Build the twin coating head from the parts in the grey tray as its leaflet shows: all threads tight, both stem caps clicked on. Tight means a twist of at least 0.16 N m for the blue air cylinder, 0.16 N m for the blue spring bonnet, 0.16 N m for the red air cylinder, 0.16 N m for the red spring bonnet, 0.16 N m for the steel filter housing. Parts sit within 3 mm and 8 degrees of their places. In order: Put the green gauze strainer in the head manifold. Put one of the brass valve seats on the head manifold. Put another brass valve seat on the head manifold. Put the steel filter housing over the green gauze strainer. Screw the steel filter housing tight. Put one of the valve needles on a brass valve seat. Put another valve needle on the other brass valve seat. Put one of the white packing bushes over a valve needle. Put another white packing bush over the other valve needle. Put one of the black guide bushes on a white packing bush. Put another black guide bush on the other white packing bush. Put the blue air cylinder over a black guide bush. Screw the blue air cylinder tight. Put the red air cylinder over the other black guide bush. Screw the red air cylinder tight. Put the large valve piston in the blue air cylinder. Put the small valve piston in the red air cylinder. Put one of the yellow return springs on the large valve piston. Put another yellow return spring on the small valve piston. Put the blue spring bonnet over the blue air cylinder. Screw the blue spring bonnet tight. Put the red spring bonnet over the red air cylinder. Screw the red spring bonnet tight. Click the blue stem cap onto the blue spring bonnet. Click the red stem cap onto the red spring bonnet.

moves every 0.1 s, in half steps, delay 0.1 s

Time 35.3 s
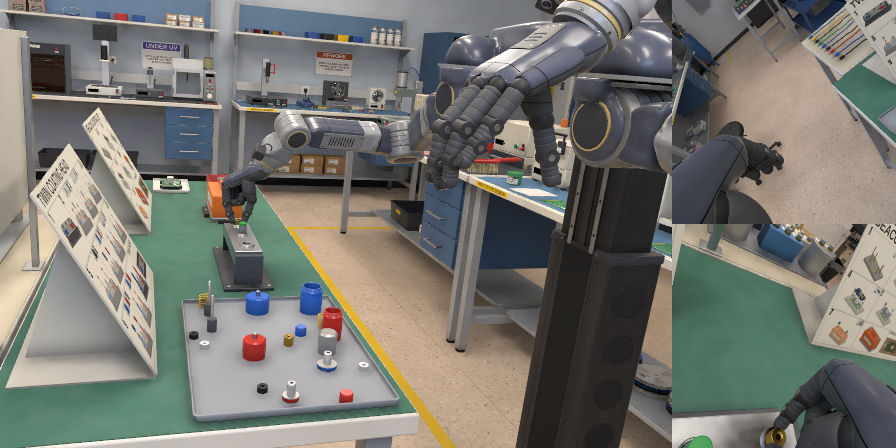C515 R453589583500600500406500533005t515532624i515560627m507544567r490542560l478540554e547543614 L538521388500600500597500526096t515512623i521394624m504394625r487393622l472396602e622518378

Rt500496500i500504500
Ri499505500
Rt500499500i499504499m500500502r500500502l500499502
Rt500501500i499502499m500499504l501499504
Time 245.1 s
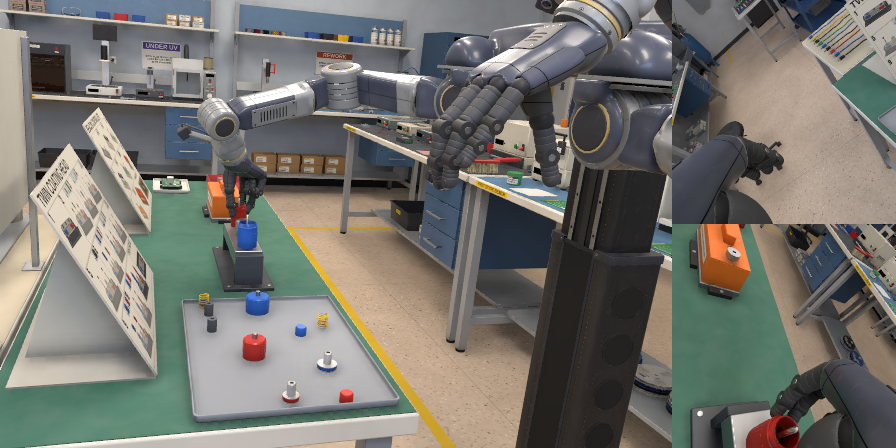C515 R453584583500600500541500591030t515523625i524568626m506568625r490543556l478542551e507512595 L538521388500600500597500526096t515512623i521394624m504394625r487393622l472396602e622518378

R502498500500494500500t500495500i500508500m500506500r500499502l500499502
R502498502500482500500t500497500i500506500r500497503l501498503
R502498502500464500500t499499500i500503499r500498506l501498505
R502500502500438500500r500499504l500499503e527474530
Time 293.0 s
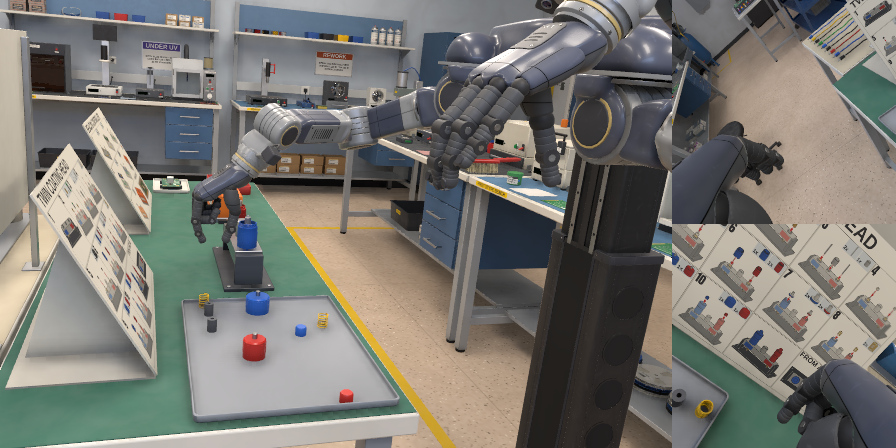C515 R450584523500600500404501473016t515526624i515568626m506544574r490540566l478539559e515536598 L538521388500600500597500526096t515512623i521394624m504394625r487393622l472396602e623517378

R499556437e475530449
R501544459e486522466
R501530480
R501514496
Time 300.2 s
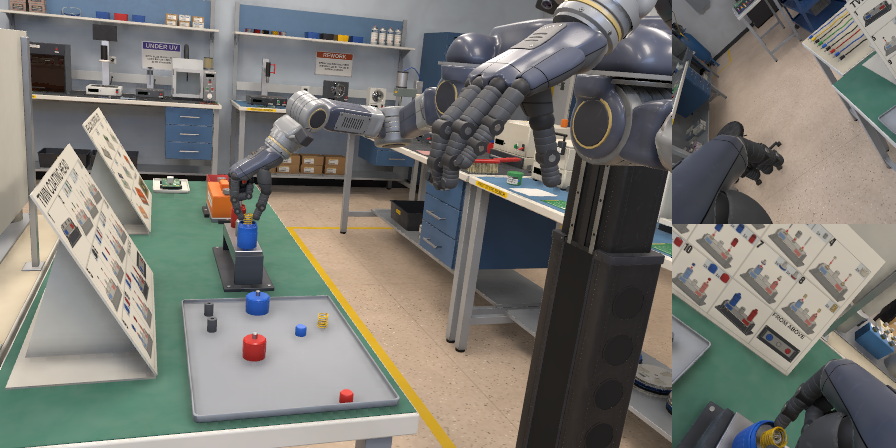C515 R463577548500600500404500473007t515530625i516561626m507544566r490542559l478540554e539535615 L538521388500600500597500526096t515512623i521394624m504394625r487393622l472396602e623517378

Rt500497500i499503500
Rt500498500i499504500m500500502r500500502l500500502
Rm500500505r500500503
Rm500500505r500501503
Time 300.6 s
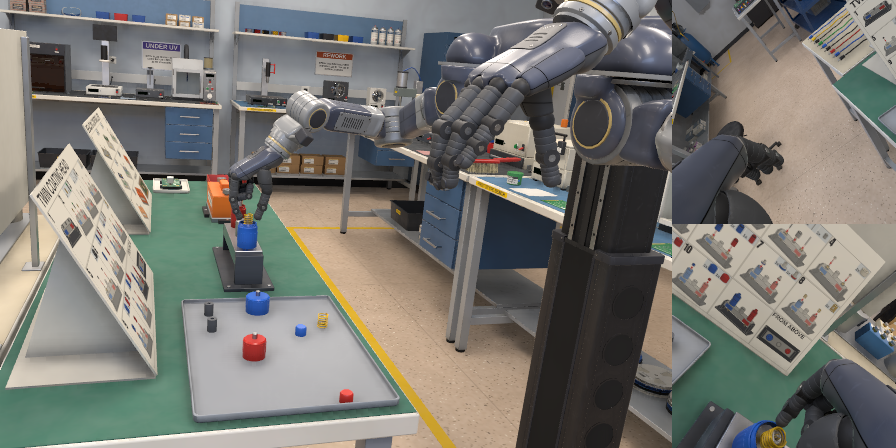C515 R463577548500600500404500473012t515527625i515564626m507544567r490542560l478540554e539535615 L538521388500600500597500526096t515512623i521394624m504394625r487393622l472396602e623517378

Rm500500505r500500502l500500502
R502496502m500500502r500500502
R502486502t500501500m500500502l500500502
R504476499t500498500i500502500r500500502
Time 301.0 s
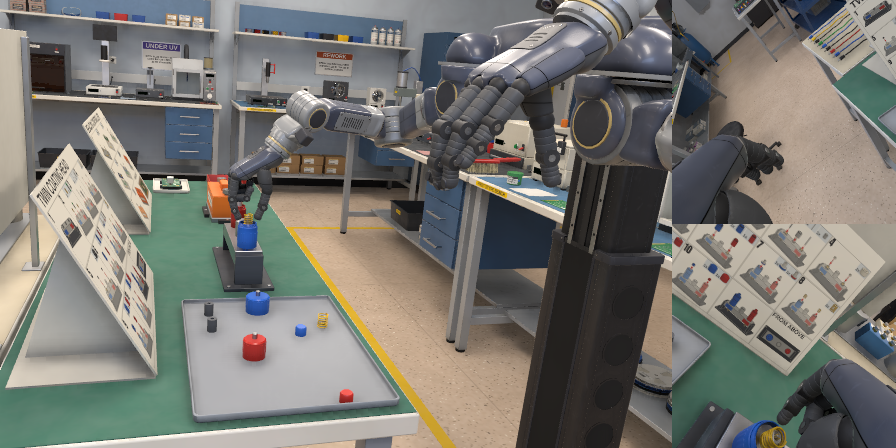C515 R463577548500600500404500473013t515527625i515566626m507544573r490542563l478540557e539535615 L538521388500600500597500526096t515512623i521394624m504394625r487393622l472396602e623517378

R509470490l501500501
R517474479r500499501e486482500
R535488457r500499501l501499501e483492497
R552502436e473506486
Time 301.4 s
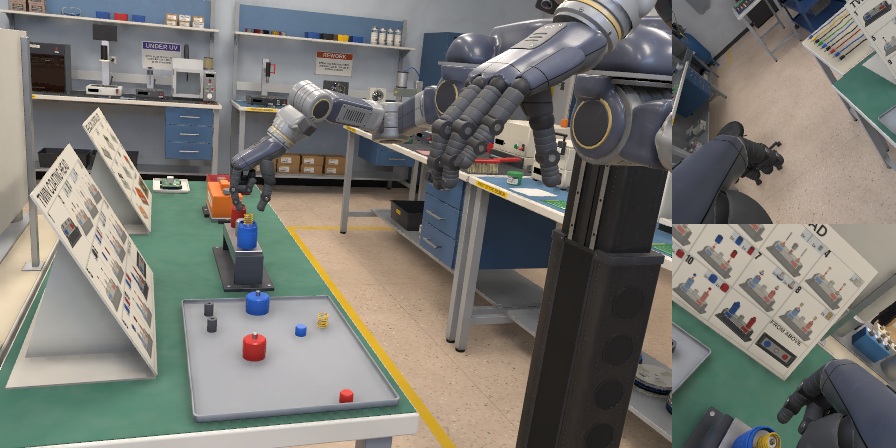C515 R464571546500600500404500473016t515525625i515568626m507544574r490541565l478540558e537532615 L538521388500600500597500526096t515512623i521394624m504394625r487393622l472396602e623517378

R562514422e466518479
R563524420e458524469
R563530420e453530461
R563534420e448532454
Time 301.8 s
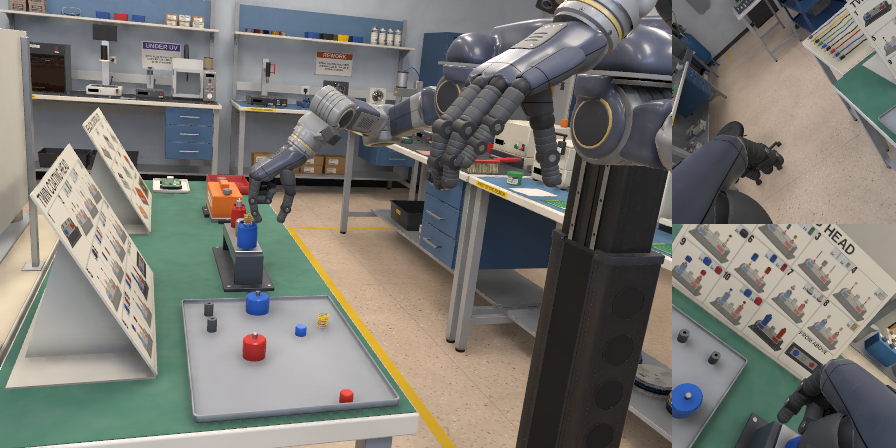C515 R476574530500600500404500473016t515525625i515568626m507544574r490541566l479539559e530535611 L538521388500600500597500526096t515512623i521394624m504394625r487393622l472396602e623517378

R564538422e445536442
R562542422e448542434
R560546425e455546427
R559550427e462546423
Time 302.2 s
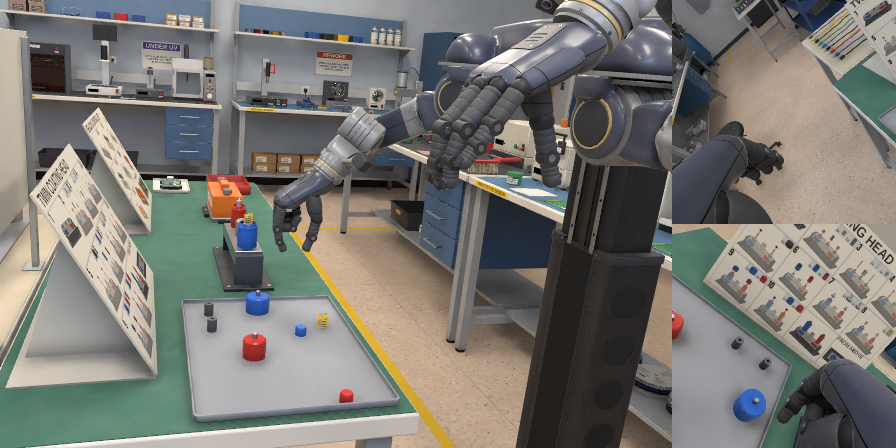C515 R490582513500600500404500473016t515525625i515568626m507544574r490541566l479539559e519543598 L538521388500600500597500526096t515512623i521394624m504394625r487393622l472396602e623517378

R552552436e473544427
R545552446e484540440
R530544464
R517530483
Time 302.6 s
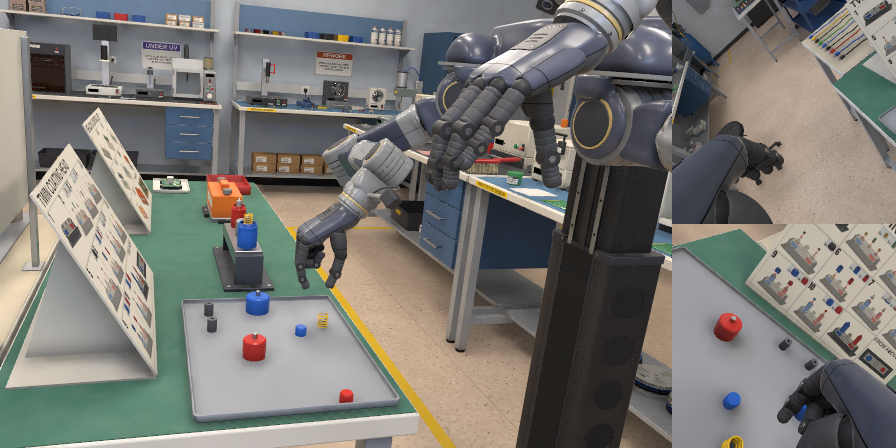C515 R501594498500600500404500473016t515525625i515568626m507544574r490541566l479539559e513552583 L538521388500600500597500526096t515512623i521394624m504394625r487393622l472396602e623517378

R507514495
hold
hold
hold
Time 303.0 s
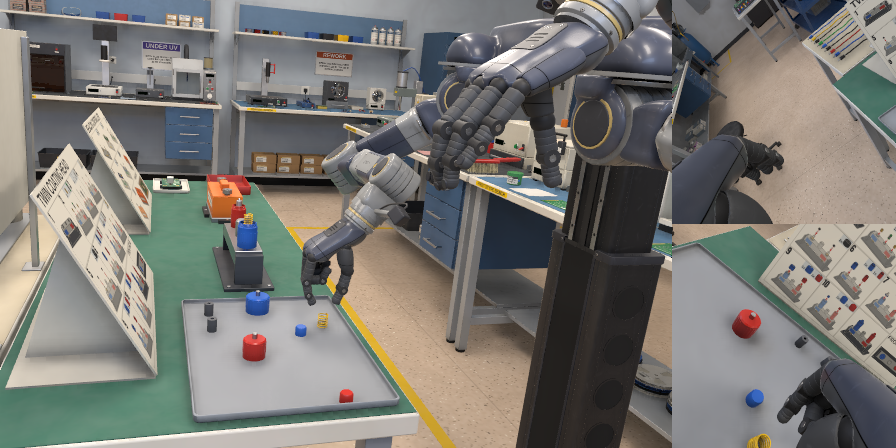C515 R503598496500600500404500473016t515525625i515568626m507544574r490541566l479539559e513555580 L538521388500600500597500526096t515512623i521394624m504394625r487393622l472396602e623517378

R503506504
R505514503
R505524503
R503530504
R501528504
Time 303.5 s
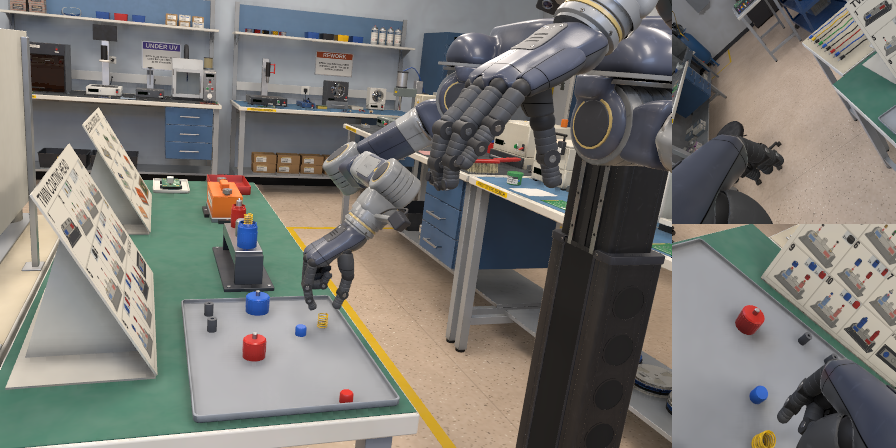C515 R503601496500600500404500473016t515525625i515568626m507544574r490541566l479539559e514556580 L538521388500600500597500526096t515512623i521394624m504394625r487393622l472396602e623517378

R500518502
R502508502
R502502502
hold
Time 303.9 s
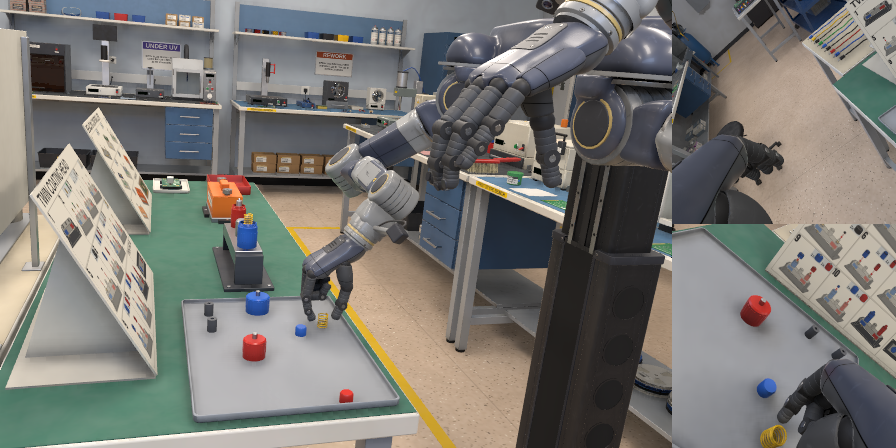C515 R503605496500600500404500473016t515525625i515568626m507544574r490541566l479539559e515557581 L538521388500600500597500526096t515512623i521394624m504394625r487393622l472396602e623517378

Rt500505500i500495500
Rt500506500i500494500
Rt500506500i500494500
Rt500505500i501494500
Rt500505500i501494500
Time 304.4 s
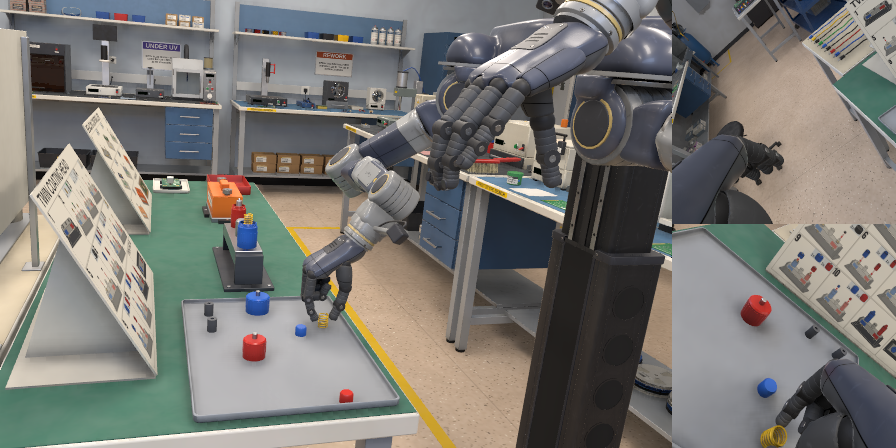C515 R504605496500600500404500473008t515530625i515563626m507544574r490541566l479539559e515557581 L538521388500600500597500526096t515512623i521394624m504394625r487393622l472396602e623517378

Rt501503499i501496499
R500500502t501506498i501494498m500500498r500500498l500500498
Rm500500497r500500497
Rt501509498i501492498m500500497l501500497
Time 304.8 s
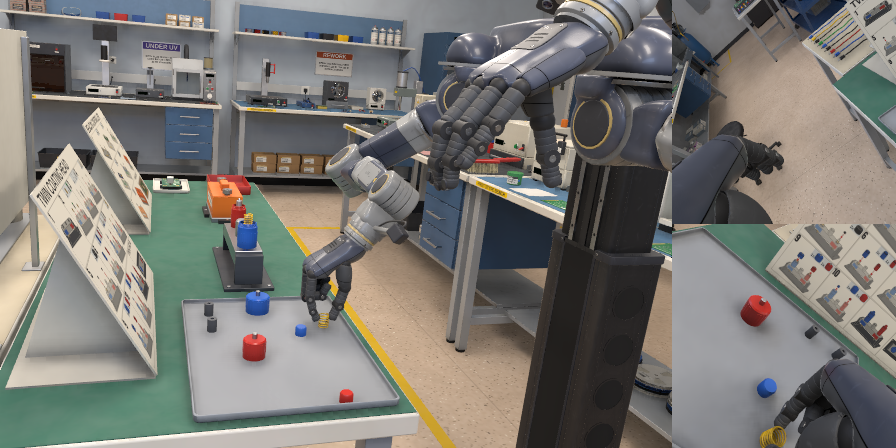C515 R503605496500600500404500473006t515531625i516561626m507544573r490541565l479539559e515557581 L538521388500600500597500526096t515512623i521394624m504394625r487393622l472396602e623517378

Rm500500497r500500497
Rt501508498m500500497r500500497l501501498
R502498502
R502488502m500500497r500501498l500501498
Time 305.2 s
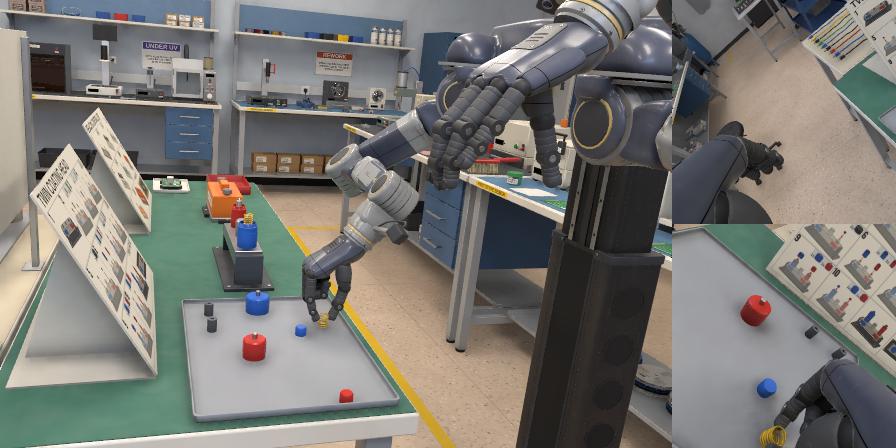C515 R503605496500600500404500473005t515532625i516560626m507544569r490541561l479540555e515557581 L538521388500600500597500526096t515512623i521394624m504394625r487393622l472396602e623517378

R501472504e492490499
R494448513e487480508
R488430524e489472520
R477424544e499464541
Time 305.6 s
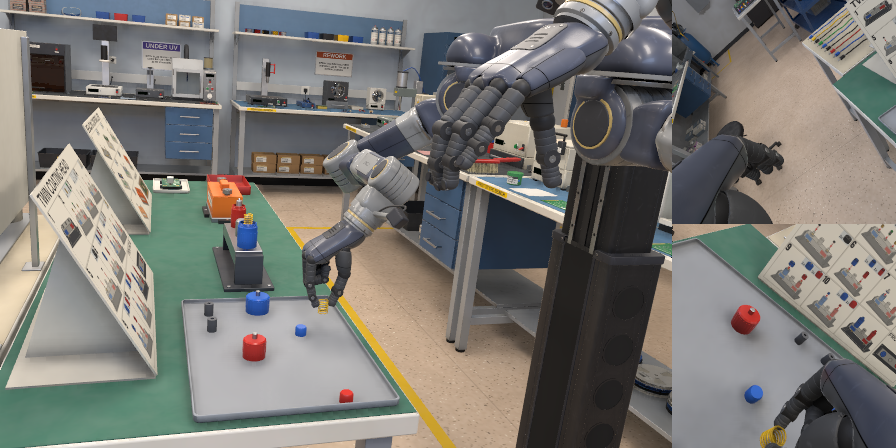C515 R502597498500600500404500473005t515532625i516561626m507544566r490541560l479541554e514555581 L538521388500600500597500526096t515512623i521394624m504394625r487393622l472396602e623517378

R470426560e511456563
R462436574e529454576
R459444578e544456582
R455452583e556456580
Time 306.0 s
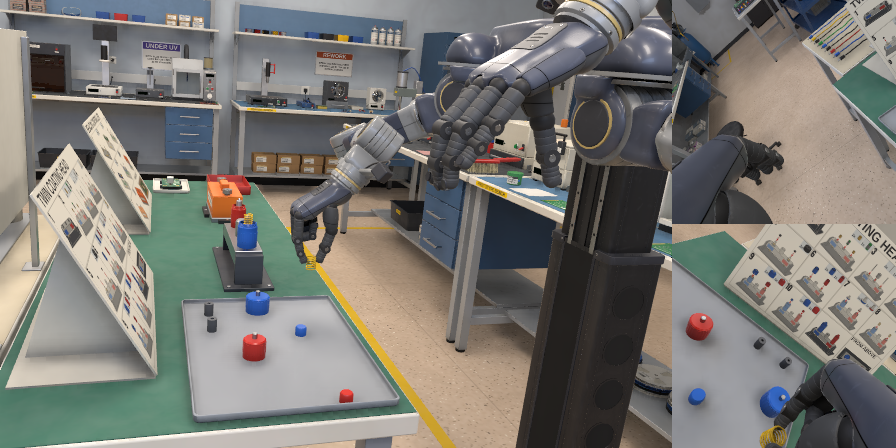C515 R495582511500600500404500473005t515532625i516561626m507544566r490541560l479541554e516546594 L538521388500600500597500526096t515512623i521394624m504394625r487393622l472396602e623517378

R454458585e563456574
R452464585e568460567
R452468587e570466555
R452472587e569470547
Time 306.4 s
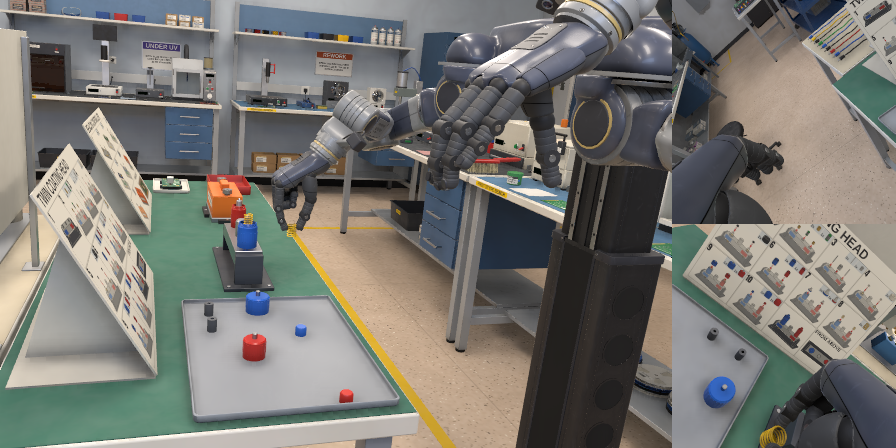C515 R484573529500600500404500473005t515532625i516561626m507544566r490541560l479541554e530536610 L538521388500600500597500526096t515512623i521394624m504394625r487393622l472396602e623517378

R452474587
R450476590
R450480590
R451484592e539486516
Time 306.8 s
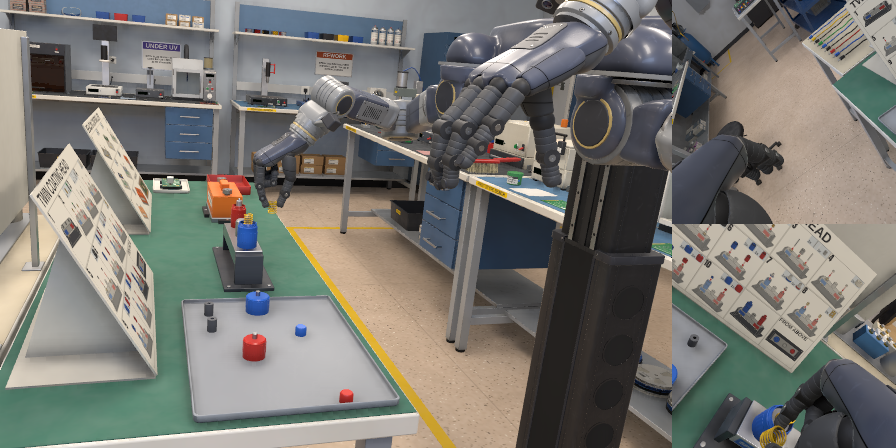C515 R473568548500600500404500473005t515532625i516561626m507544566r490541560l479541554e543531618 L538521388500600500597500526096t515512623i521394624m504394625r487393622l472396602e623517378

R451488592e528486511
R451490592e517488507
R450494590e511496504
R453502583500500502500e502500500
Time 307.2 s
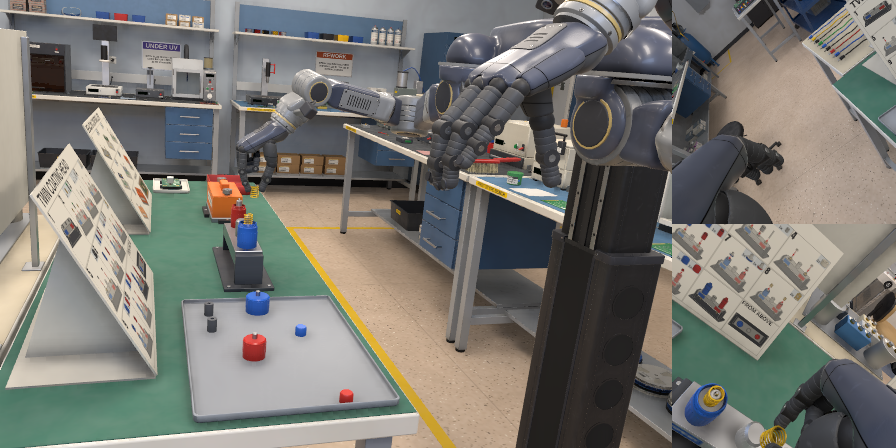C515 R462566568500600500404500473005t515532625i516561626m507544566r490541560l479541554e550528620 L538521388500600500597500526096t515512623i521394624m504394625r487393622l472396602e623517378

R460508574e498504498
R473508553
R485508531
R494506513
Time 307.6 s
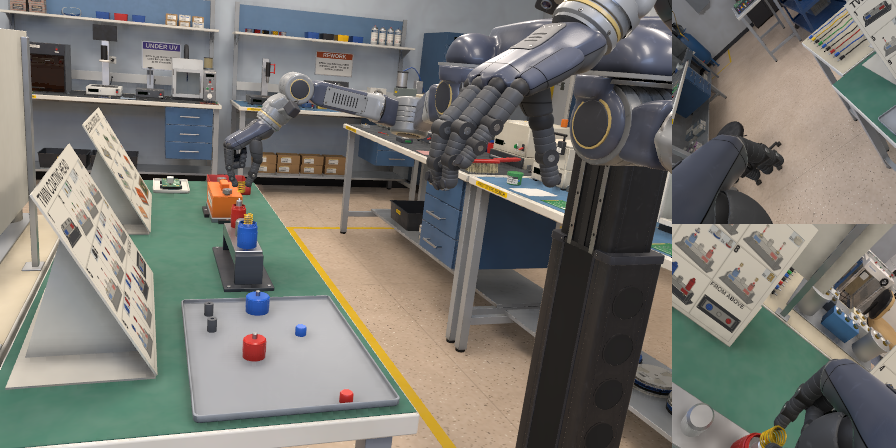C515 R454567582500600500404500473005t515532625i516561626m507544566r490541560l479541554e550529620 L538521388500600500597500526096t515512623i521394624m504394625r487393622l472396602e623517378

hold
hold
hold
hold
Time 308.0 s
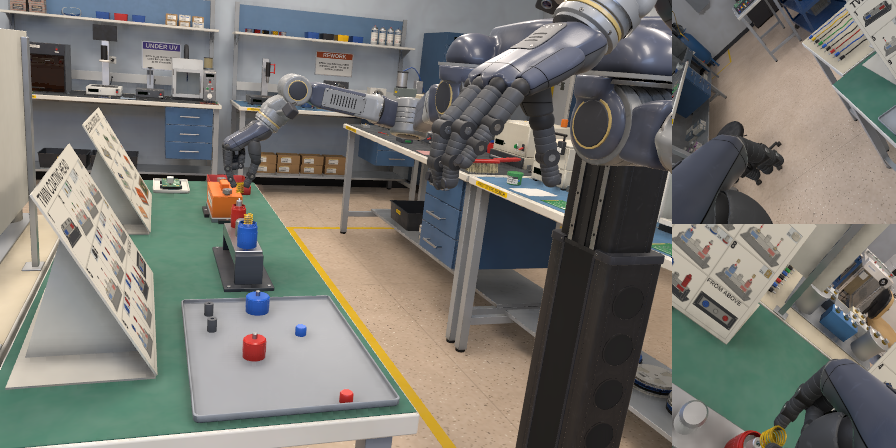C515 R453568583500600500404500473005t515532625i516561626m507544566r490541560l479541554e550529620 L538521388500600500597500526096t515512623i521394624m504394625r487393622l472396602e623517378

hold
R504498499
R504498497
hold
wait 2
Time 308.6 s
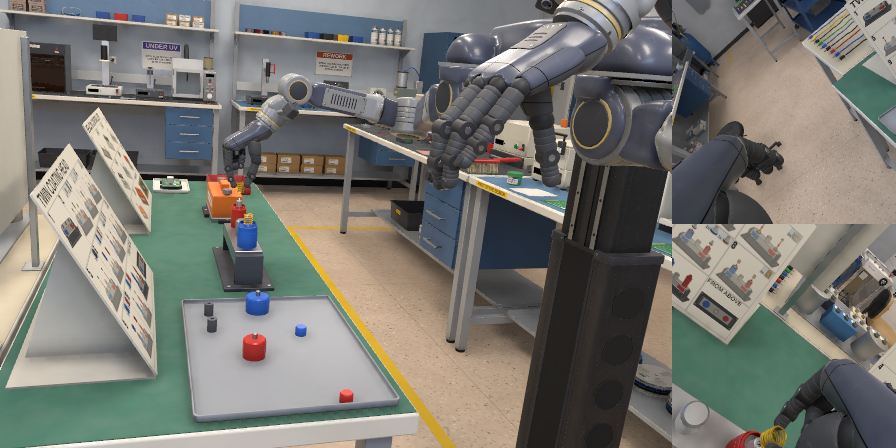C515 R454568583500600500404500474005t515532625i516561626m507544566r490541560l479541554e550529620 L538521388500600500597500526096t515512623i521394624m504394625r487393622l472396602e623517378

R500508502
R498518502
R500520502
R500518500
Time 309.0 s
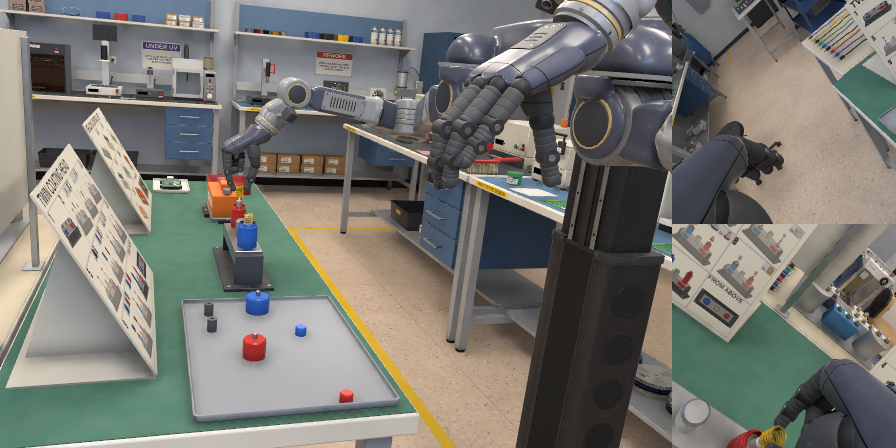C515 R453571583500600500404500473005t515532625i516561626m507544566r490541560l479541554e550530620 L538521388500600500597500526096t515512623i521394624m504394625r487393622l472396602e623517378

R502520500t502507498r500501499
R502522500
R502518502
R502514502
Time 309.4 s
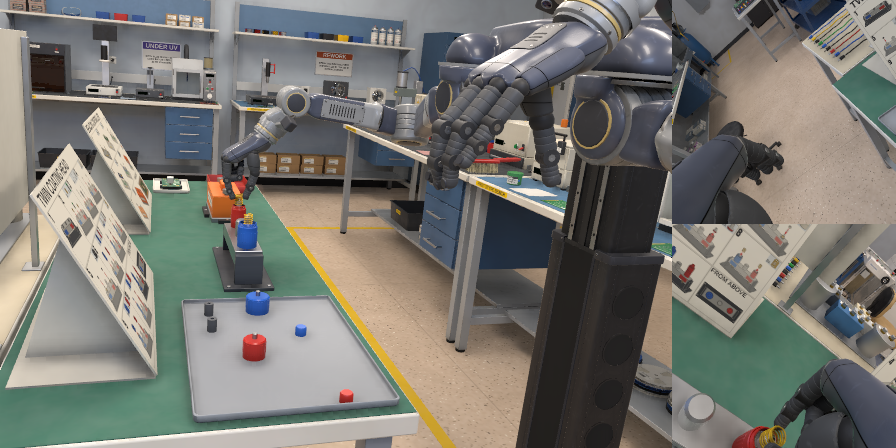C515 R453575583500600500404500473006t516532625i516560626m507544566r490542559l479541554e550533619 L538521388500600500597500526096t515512623i521394624m504394625r487393622l472396602e623517378

R502508502
hold
hold
Rt501506499i501494498
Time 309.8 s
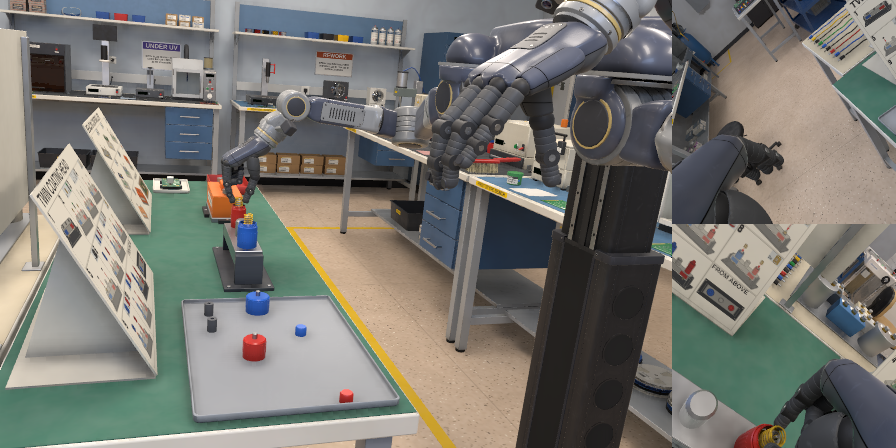C515 R453577583500600500404500473006t516532625i516560626m507544566r490542559l479541554e551534619 L538521388500600500597500526096t515512623i521394624m504394625r487393622l472396602e623517378

Rt500502500i500498500
Rt500499500i500501500
Rt500498500i500502500
Rt500497500i500503500
Rt500496500i499504500
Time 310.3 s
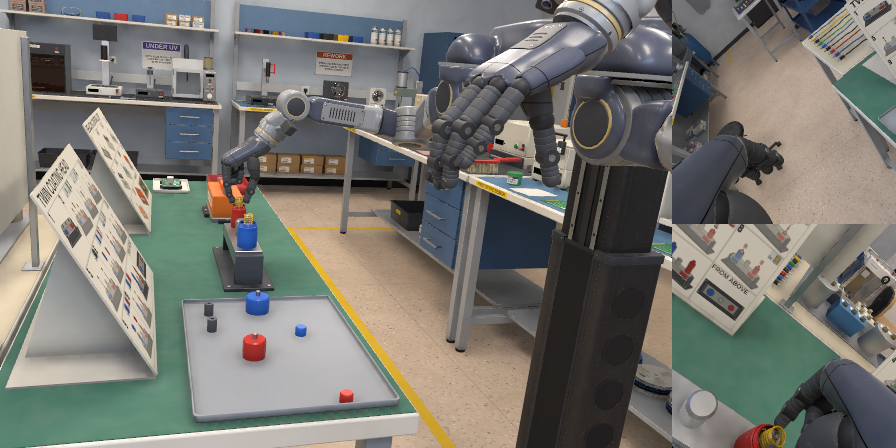C515 R453577583500600500404500473008t516530625i516562626m507544566r490542559l479541554e551534619 L538521388500600500597500526096t515512623i521394624m504394625r487393622l472396602e623517378

Rt500498500i499505500m500500502r500499501l500500501
Rt500500499i500502499m500500504r500498503
Rm500500505r500499505l500499502
Rm499500505
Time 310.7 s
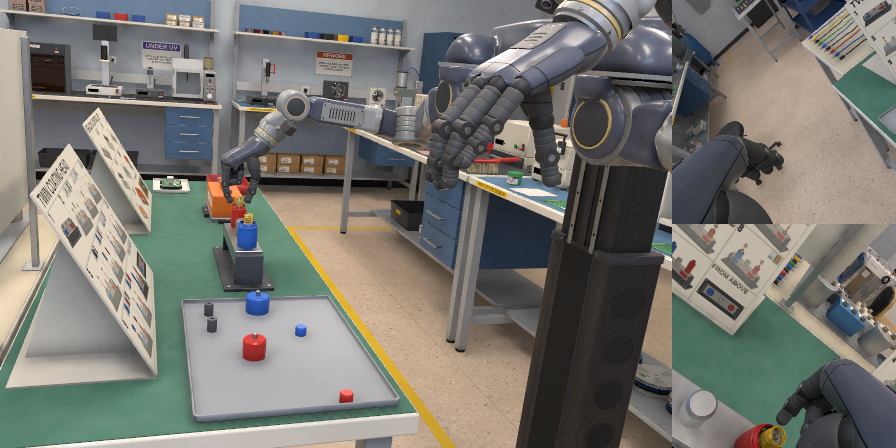C515 R453577583500600500404500473013t516527625i515566626m507544568r490541560l478541554e551534619 L538521388500600500597500526096t515512623i521394624m504394625r487393622l472396602e623517378

R502496500t499500500i499500500m499499503r500500503l500500502
R502486500m500500502r500500502l500500502e496486503
R502474500e495480505
R502468500i500499500m500500501r500500501l500500502e495480505
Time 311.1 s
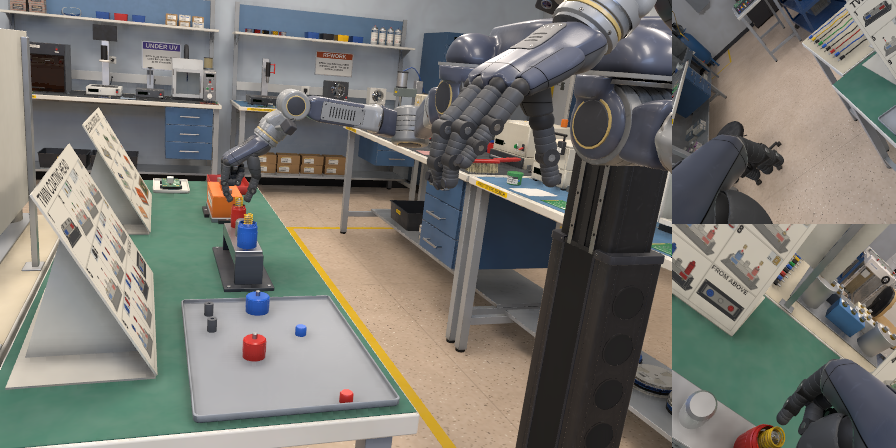C515 R453576583500600500404500473012t515528624i515566625m506543573r490540565l478540557e550533619 L538521388500600500597500526096t515512623i521394624m504394625r487393622l472396602e623517378

R502468500
R502480500
hold
Rl501499501
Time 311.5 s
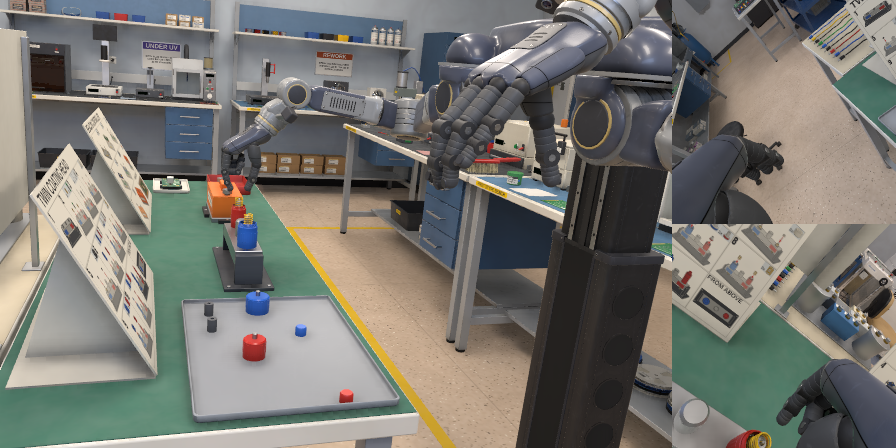C515 R453570583500600500404500473012t515528624i515566626m506543574r490540566l478540559e550530620 L538521388500600500597500526096t515512623i521394624m504394625r487393622l472396602e623517378

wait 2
Rt500496501i500506501m500500504
Rt500484502i501518502m499504521
Rt500470501i504530501m498526543
Rt500467498i506531498m499549545
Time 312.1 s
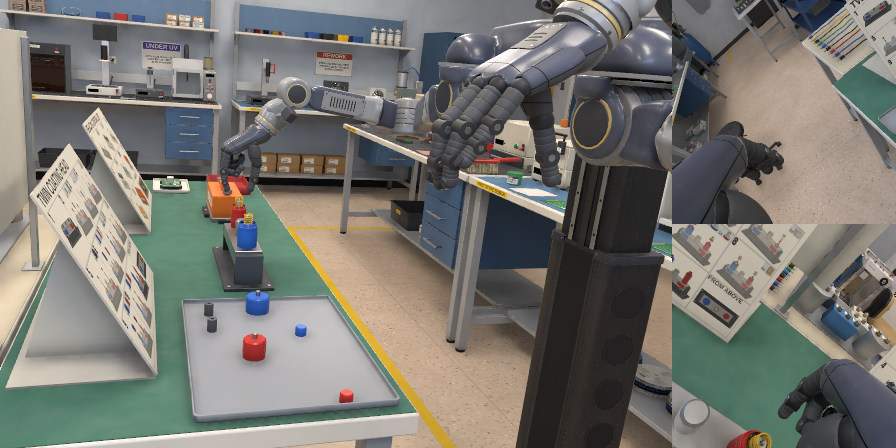C515 R453570583500600500404500473029t515518626i516578628m506544589r490540566l479539560e550530620 L538521388500600500597500526096t515512623i521394624m504394625r487393622l472396602e623517378

Rt500476496i506521496m501556526
Ri505510497m502539507
Rt500495499
hold
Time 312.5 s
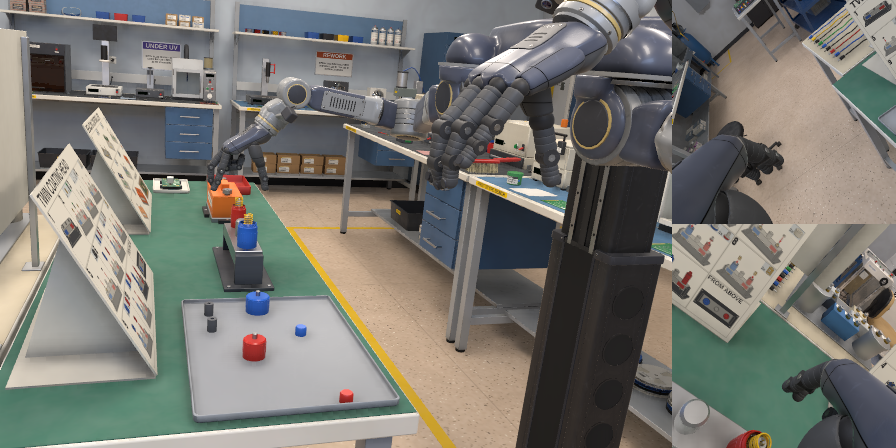C515 R453570583500600500404500473096t515489623i523602625m506603625r490540566l479539560e550530620 L538521388500600500597500526096t515512623i521394624m504394625r487393622l472396602e623517378

Rm500502500
hold
R504498499t500504501i500498500m500495500
R506498489500498500500t500512501i500490500m500488500
R510500474500496500500t500514501m500488500
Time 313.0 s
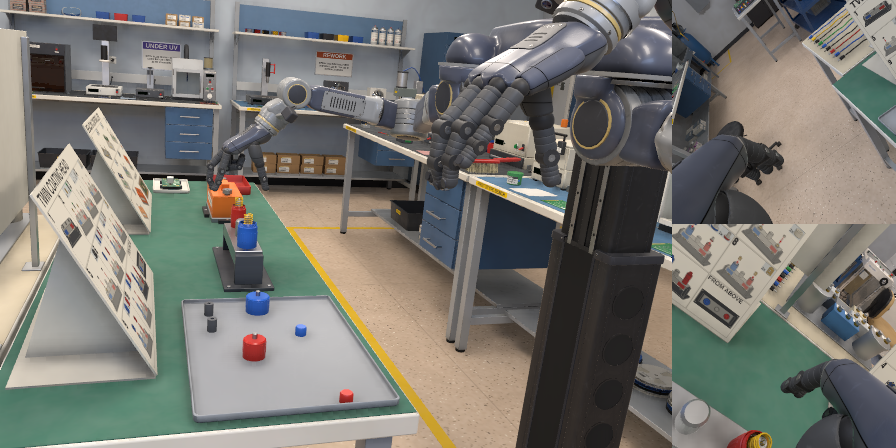C515 R453570583500600500404500473096t515490624i523599626m506603625r490540566l479539560e550530620 L538521388500600500597500526096t515512623i521394624m504394625r487393622l472396602e623517378

R515504447500494500500t500513500m500488500
R522506425500490500500t500512500i501493499m500488500e485504494
R527508408500486500500t500506500i500490500m500488500e479502494
R530512402500484500500t500506500i500490500m500495500e472504491
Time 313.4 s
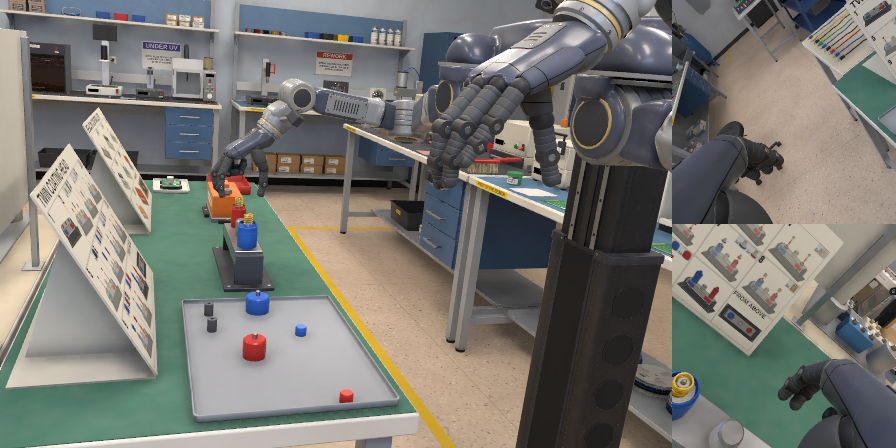C515 R457571570500600500405500467065t515507624i524588626m506586625r490540566l479539560e548531619 L538521388500600500597500526096t515512623i521394624m504394625r487393622l472396602e623517378

R529514398498484500500t500505500i500496500m500496500e467510487
R529516400498482500500t501500500i500501500m500499500e460514480
R530518402500482500500t500504500i500498500m500496500r500500499l500500499e456512479
R530522402500482500500t500502500i500498500m500499500r499500500l500501500e453514476
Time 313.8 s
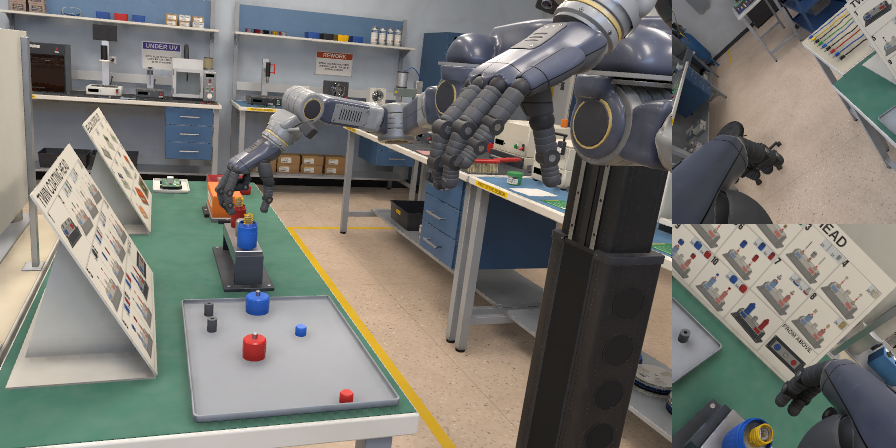C515 R463574548500600500410500455056t515511624i524582626m506581625r490540566l479539560e541533616 L538521388500600500597500526096t515512623i521394624m504394625r487393622l472396602e623517378

R528524402500482500500t500504500m500498500l500500499e450520470
R528528404500482500500t500501500m500501500r500500501l500500501e450522466
R528536406500484500500t500499500e451524462
R527542410498484500500t500499500e454528457
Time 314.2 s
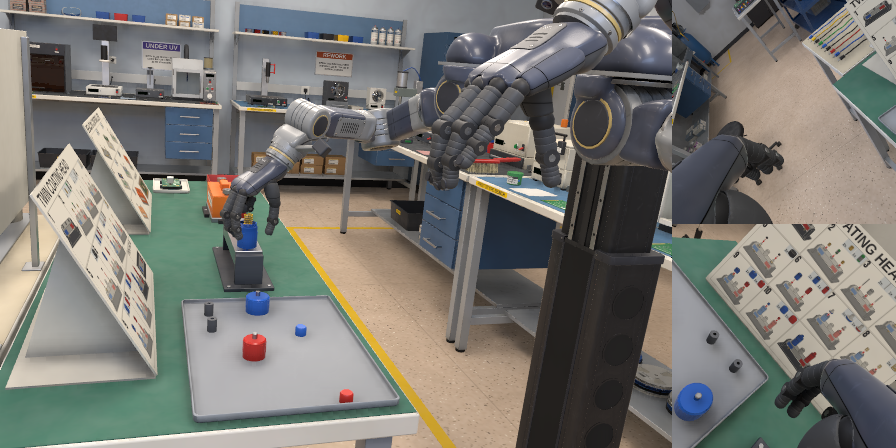C515 R469581526500600501417500444051t515514624i524580626m506580625r490540566l479539559e530536610 L538521388500600500597500526096t515512623i521394624m504394625r487393622l472396602e623517378

R525548421498486500500
R519550436500488500500
R513540457500492500500
R508528478
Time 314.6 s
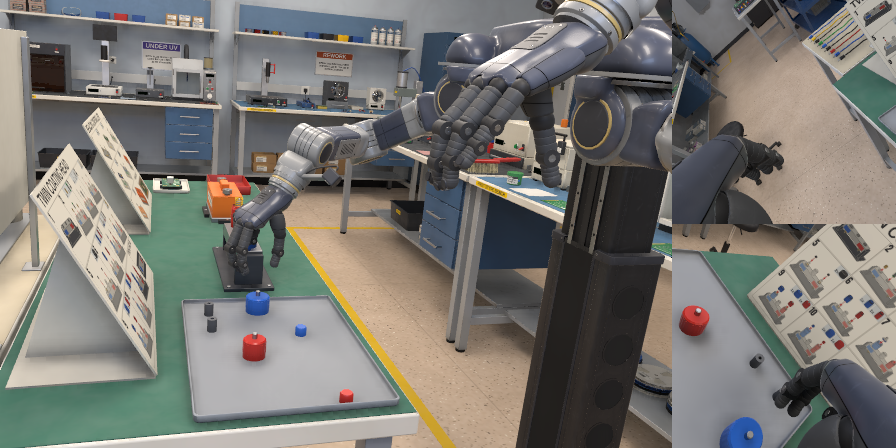C515 R473591510500600501423501436052t515513624i524580626m506581625r490540566l479539560e522543601 L538521388500600500597500526096t515512623i521394624m504394625r487393622l472396602e623517378

R505514493498498500500
hold
hold
hold
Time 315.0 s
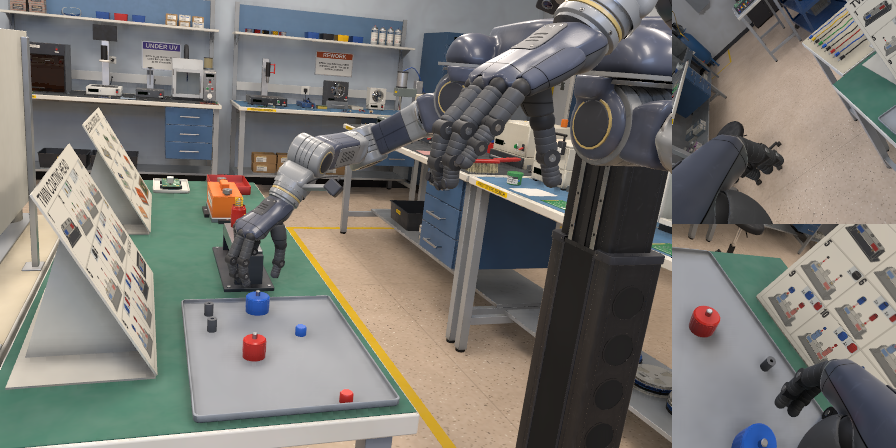C515 R474594508500600500424500435052t515513624i524580626m506581625r490540566l479539560e522546599 L538521388500600500597500526096t515512623i521394624m504394625r487393622l472396602e623517378

hold
hold
R500500502
R501500504
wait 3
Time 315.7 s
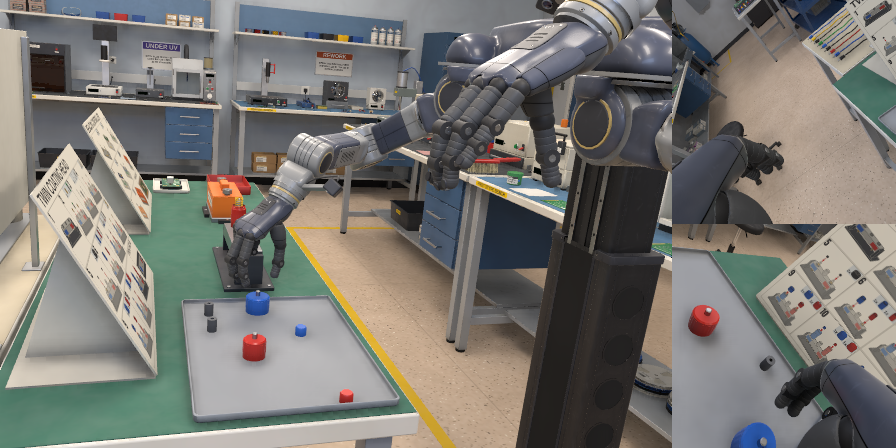C515 R474594508500600500424500435052t515513624i524580626m506581625r490540566l479539560e522546599 L538521388500600500597500526096t515512623i521394624m504394625r487393622l472396602e623517378

R500510502
R500522502
R502536502
R502542502e507514495
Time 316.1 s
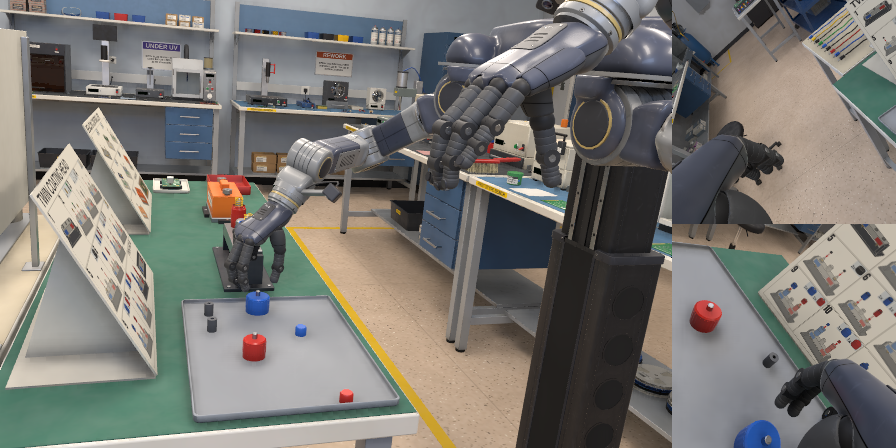C515 R473597508500600500424500435052t515513624i524580626m506581625r490540566l479539560e523547599 L538521388500600500597500526096t515512623i521394624m504394625r487393622l472396602e623517378

R502538502
R500528502
hold
R502504502
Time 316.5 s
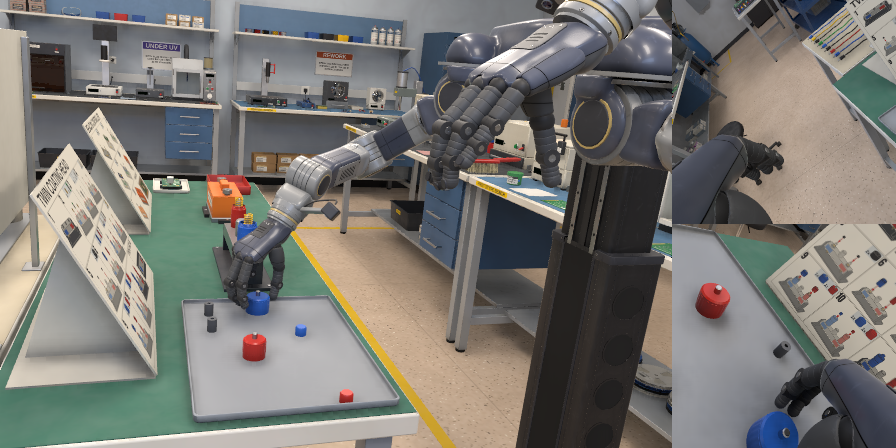C515 R473605508501600500424500435052t515513624i524580626m506581625r490540566l479539560e524550598 L538521388500600500597500526096t515512623i521394624m504394625r487393622l472396602e623517378

hold
Rt500505500i500495500m500495500
hold
Rt500505500i500495500m500495500
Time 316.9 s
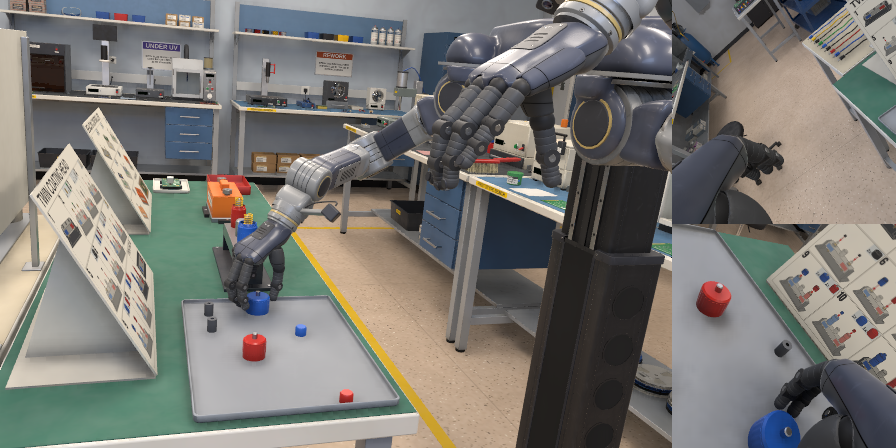C515 R474605508500600500424500435047t515516624i524577626m506578625r490540566l479539560e525550598 L538521388500600500597500526096t515512623i521394624m504394625r487393622l472396602e623517378

Rt500504500i500494500m500495500
Rt500504500i500494500m500495500
Rt500504500i500494500m500495500
Rt500499500i500500499m500495500
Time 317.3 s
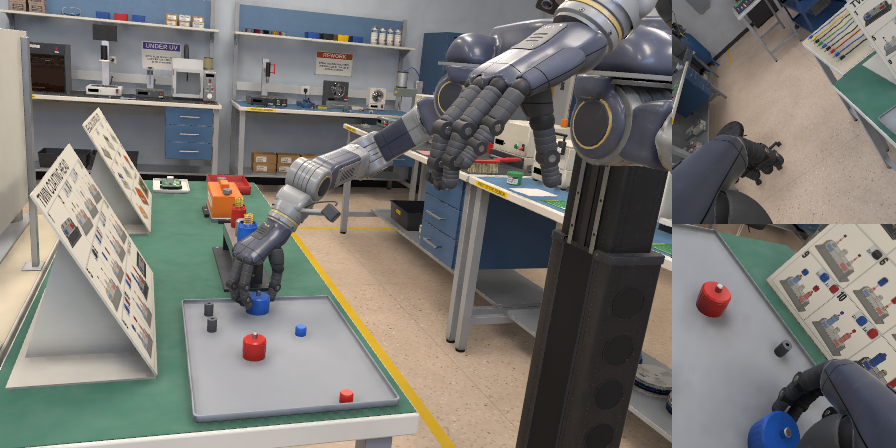C515 R474605508500600500424500435038t515519625i524572626m506572626r490540566l479539560e525550598 L538521388500600500597500526096t515512623i521394624m504394625r487393622l472396602e623517378

Rt500505499i500497499m500498499r500500499l500500499
Rt501512498i499494499m500497499r500500497l500500497
Rm500497498l501500497
Rr500500497
Ri499494499m500495499r500500497l501501497
